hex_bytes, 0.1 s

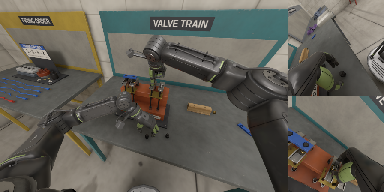R 52 283 451, -1 100 -1, 29 1 96, 5, tips 16 34 124, 16 62 126, 7 45 62, -10 43 56, -22 42 51. L 15 475 265, -1 100 0, -97 -1 22, 47, tips 15 -16 125, 23 -78 126, 7 -78 125, -10 -40 66, -22 -39 59. Base. Camera 534, 0 64 77, 100 0 0

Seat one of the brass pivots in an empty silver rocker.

800800800800800800FFF80080080080080080080080080080080080080080080080080080080080080083B800800800800800800800800800800800800800800800800800800
